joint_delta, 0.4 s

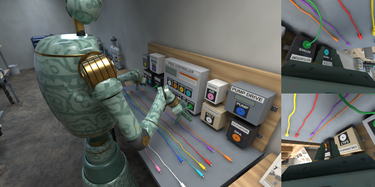R joints 16 17 -28 110 19 -115 101, 483 -266 124, 54 -44 -72, 62 78 -1, 20. L joints 15 21 -25 106 17 -105 95, 495 303 102, 55 44 -71, -60 80 2, 24. Torso joints 403. Base. Camera -39 -735 655, 38 79 -48, 89 -46 -6

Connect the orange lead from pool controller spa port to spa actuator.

R523494592409486474572500 L525428545421444432594500 B500500500
